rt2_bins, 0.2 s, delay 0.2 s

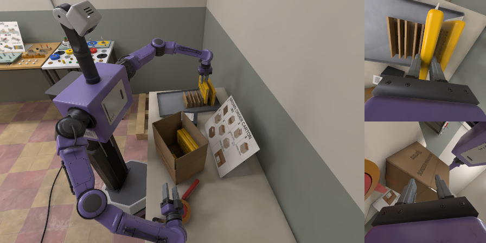R 470 -259 138, -38 92 -12, -68 -19 71, 49. L 508 594 187, 0 0 -100, 92 39 0, 26. Base. Camera 599 -590 961, -15 68 -72, 97 22 1

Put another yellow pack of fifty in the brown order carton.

0 128 128 128 128 128 128 121 125 93 146 128 128 128 196 128 128 128
